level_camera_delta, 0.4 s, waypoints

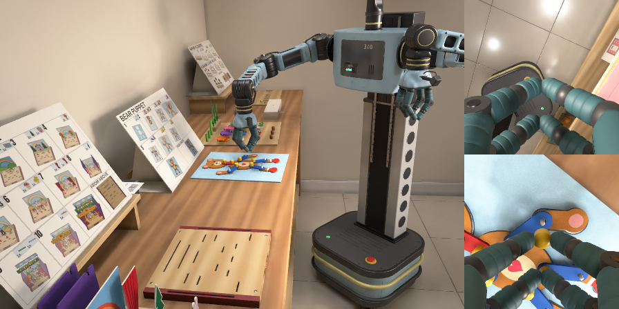R 21 506 1357, 1 100 -3, 93 0 37, 11, tips 19 -13 132, 19 14 132, -19 6 130, -19 -7 131. L 510 339 1093, 0 100 0, -98 0 -20, 0, tips 19 7 130, 19 -7 130, -19 -8 131, -19 5 130. Base. Camera 1343, -3 37 93, 100 7 0

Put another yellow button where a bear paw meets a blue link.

R500501502500500500489t500505498i500492497m500496498r500504498 L500500500500500500500t500498499i500504499m500503499r500496498 B500500500
